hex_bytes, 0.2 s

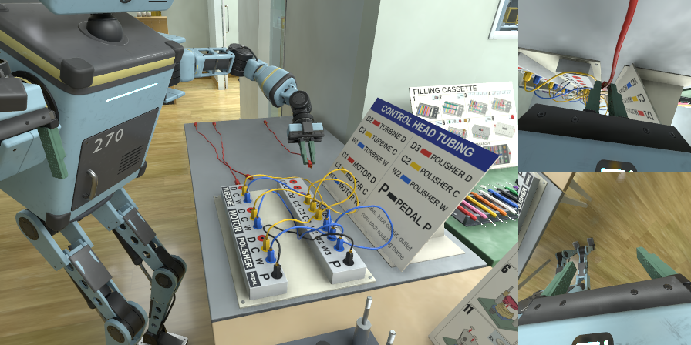R -300 213 353, 0 100 0, -37 0 -93, 110. L 161 453 943, 9 64 -76, 99 0 11, 14. Base. Camera 525, 0 47 88, 100 -1 0

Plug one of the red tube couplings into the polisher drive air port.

8008008008008008000005AC7507DE97C9CA980FF5800800800
